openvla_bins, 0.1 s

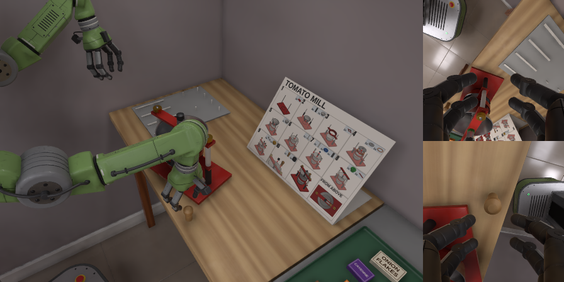R -83 162 887, -12 67 73, -69 47 -55, 45, tips 19 -31 146, 18 31 146, -18 31 147, -18 -31 147. L -346 -236 1038, 21 79 58, 34 -61 71, 44, tips 18 30 147, 18 -30 146, -18 -30 146, -18 30 146. Base. Camera 794, 0 -76 -65

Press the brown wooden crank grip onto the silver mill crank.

128 128 128 128 128 128 92 128 128 128 128 128 128 128 128 128 128 128 128 123 125 131 127 117 117 88 128 128 128 128 128 128 128 128 128 128 128 128 128 128 128
